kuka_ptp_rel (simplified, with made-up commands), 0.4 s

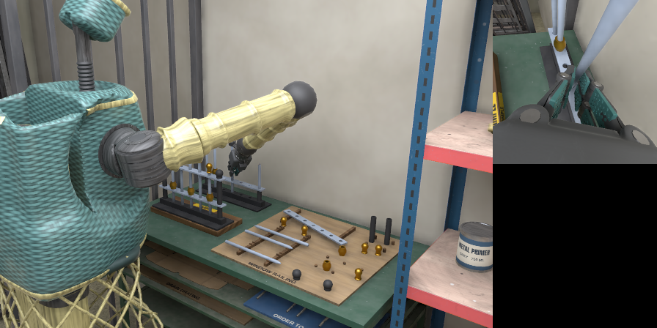R joints 104 17 52 97 -104 -11 30, 803 168 140, 31 65 -70, 90 -44 0, 11. Torso joints 775. Base. Camera -709 -1331 915, 69 65 -33, 69 -73 0

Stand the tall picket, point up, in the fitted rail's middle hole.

PTP_REL {A1 -0.23, A2 0.05, A3 0.02, A4 -0.10, A5 -0.29, A6 0.04, A7 0.10}
GRIP(0.4)
